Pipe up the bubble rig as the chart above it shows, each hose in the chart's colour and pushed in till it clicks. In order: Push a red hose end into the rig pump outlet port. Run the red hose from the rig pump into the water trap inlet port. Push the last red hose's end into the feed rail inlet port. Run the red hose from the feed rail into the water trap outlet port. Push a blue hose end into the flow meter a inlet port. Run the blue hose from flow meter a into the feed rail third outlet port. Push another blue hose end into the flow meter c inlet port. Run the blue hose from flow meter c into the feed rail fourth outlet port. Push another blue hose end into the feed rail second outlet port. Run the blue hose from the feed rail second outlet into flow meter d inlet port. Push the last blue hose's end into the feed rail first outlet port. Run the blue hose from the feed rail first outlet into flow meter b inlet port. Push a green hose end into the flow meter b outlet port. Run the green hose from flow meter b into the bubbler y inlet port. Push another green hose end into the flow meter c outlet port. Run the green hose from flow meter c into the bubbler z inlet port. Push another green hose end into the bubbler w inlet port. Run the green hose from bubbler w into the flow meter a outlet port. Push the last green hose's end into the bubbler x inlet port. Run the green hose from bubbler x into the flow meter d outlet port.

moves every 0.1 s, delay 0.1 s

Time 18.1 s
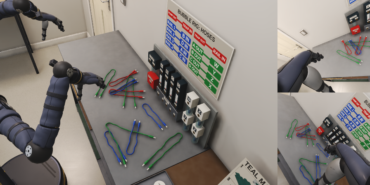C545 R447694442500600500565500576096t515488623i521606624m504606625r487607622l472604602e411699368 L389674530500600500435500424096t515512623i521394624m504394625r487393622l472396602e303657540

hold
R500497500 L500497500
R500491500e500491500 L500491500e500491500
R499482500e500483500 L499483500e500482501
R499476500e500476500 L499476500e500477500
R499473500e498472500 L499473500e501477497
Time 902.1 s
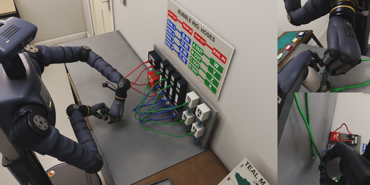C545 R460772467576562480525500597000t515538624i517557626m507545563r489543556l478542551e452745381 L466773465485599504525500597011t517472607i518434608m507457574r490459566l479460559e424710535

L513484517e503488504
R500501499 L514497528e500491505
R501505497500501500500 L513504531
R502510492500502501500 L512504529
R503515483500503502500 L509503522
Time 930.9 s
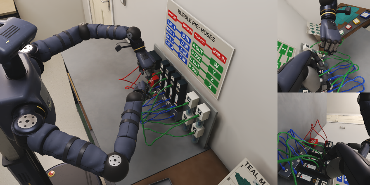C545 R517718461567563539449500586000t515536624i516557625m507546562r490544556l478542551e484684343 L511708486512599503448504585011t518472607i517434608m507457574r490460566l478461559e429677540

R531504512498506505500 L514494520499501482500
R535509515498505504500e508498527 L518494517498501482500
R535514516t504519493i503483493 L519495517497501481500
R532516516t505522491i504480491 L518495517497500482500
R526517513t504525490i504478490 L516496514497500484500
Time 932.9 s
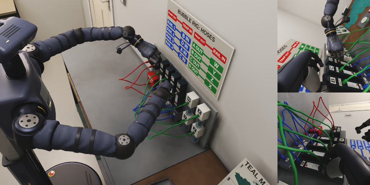C545 R546731473566568532456500590001t516536624i516557625m507546562r490544556l478542551e489691368 L526702501560580497459534585011t518472607i517434608m507457574r490460566l478461559e416689548

R503500501
R502500501
R502500501
hold
hold
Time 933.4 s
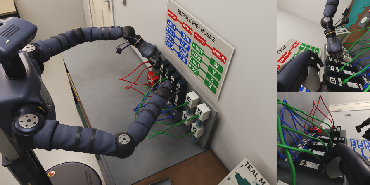C545 R547731474566568532456500590001t516536624i516557625m507546562r490544556l478542551e489691369 L526702501560580497459534585011t518472607i517434608m507457574r490460566l478461559e416689548

R501498501t502518493i502483493m500499501
R502497502t503521492i503480492
R503498502t503524490i504477490
R504499501t503527488i505474487
R506499501t503530486i505471485
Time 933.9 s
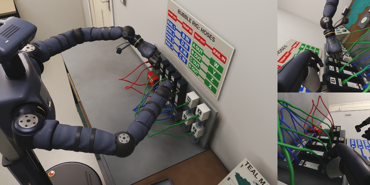C545 R547730474566568532456500590000t517537624i517557625m507545563r490544556l478542551e489691370 L526702501560580497459534585011t518472607i517434608m507457574r490460566l478461559e416689548

R507499502t503533483i505468482
R507499502
R508500502t503532484
R508500502 L502501501
hold
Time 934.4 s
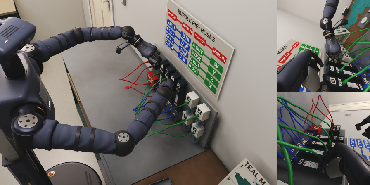C545 R548730475565568532456500590000t517537624i517557625m507545563r490544556l478542551e489691371 L525702500560580497459534585011t518472607i517434608m507457574r490460566l478461559e416689548

hold
hold
hold
R503500501t501522491i503478490
R500500500t500505498i500495498
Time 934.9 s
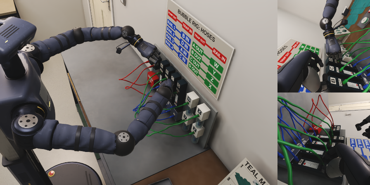C545 R548730475565568532456500590000t517537624i517557625m507545563r490544556l478542551e489691372 L525702500560580497459534585011t518472607i517434608m507457574r490460566l478461559e416689548

R500500500t500499500i500501500
R499500500t501498500i500502500
Rt500497500i500503500
R499499500t500495500i499505500m500500501r500499501l500500501
R498496499t499495500i499505500m500500502r500498503l500499504e501493497
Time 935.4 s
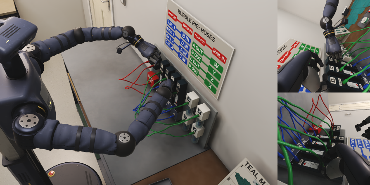C545 R548730475566568532456500590006t517532624i517561625m507545563r490543556l478542551e489691371 L526702501560580497459534585011t518472607i517434608m507457574r490460566l478461559e416689548

R495492498i499503500m500498505r500496505l500499503e502490495
R494489497t499498500m500499508r500498506l501498505e501492494 Le500498501
R494490497l500500503
Rt499500500i499500500m499500504r500500502l500500503
R499498500m499500502r500500502
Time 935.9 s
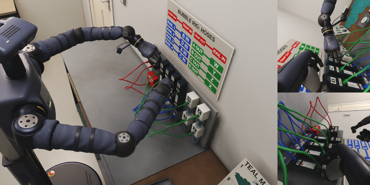C545 R546725474566568532456500590010t516529624i516564625m507543571r490540563l478540557e489688368 L526702501560580497459534585011t518472607i517434608m507457574r490460566l478461559e416688549

Rm500500502r500500502
Rr500500502l501500501
R500501500r500500502l501499502
R500506500t500505499i501494499r500500501l501499501
R500510500t499501500i500499500
